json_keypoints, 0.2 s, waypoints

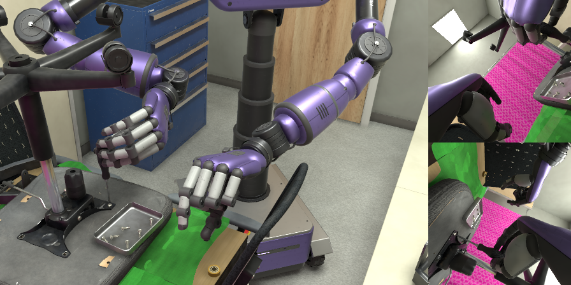R 538 -654 912, 24 -95 -22, 97 23 5, 26, tips 27 56 218, 37 107 219, 7 109 219, -21 102 213, -48 106 191. L 811 -474 846, 55 -51 -66, -27 64 -72, 45, tips 27 -33 218, 27 -132 220, 11 -76 130, -17 -71 116, -37 -68 104. Camera 1647 -705 1605, -81 26 -52, 29 96 2
{"right": {"points": [509.5, -540.1, 939.3, 515.8, -658.9, 911.3, 560.4, -648.2, 913.7], "thumb": [26.6, 55.8, 217.6], "index": [37.1, 107.2, 219.1], "middle": [6.8, 108.7, 218.5], "ring": [-21.4, 102.2, 212.8], "little": [-47.8, 105.6, 191.4]}, "left": {"points": [745.1, -413.2, 925.1, 802.8, -453.7, 822.7, 820.1, -495.1, 869.3], "thumb": [26.6, -32.8, 217.9], "index": [26.6, -131.6, 219.7], "middle": [10.6, -75.9, 129.7], "ring": [-17.4, -70.5, 115.6], "little": [-37.0, -67.8, 104.3]}}

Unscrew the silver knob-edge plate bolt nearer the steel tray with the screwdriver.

{"right": {"points": [515.3, -536.6, 935.9, 523.1, -654.6, 909.6, 554.7, -648.5, 911.4], "thumb": [29.3, 83.8, 208.6], "index": [35.6, 90.9, 214.6], "middle": [7.5, 98.8, 215.0], "little": [-48.6, 105.9, 191.4]}, "left": {"points": [745.8, -412.8, 924.7, 802.9, -452.9, 821.7, 821.3, -494.3, 868.8], "thumb": [26.6, -32.7, 217.8], "index": [26.4, -132.0, 219.6], "middle": [10.6, -75.9, 129.3], "ring": [-17.6, -71.2, 115.3], "little": [-36.8, -68.9, 102.9]}}
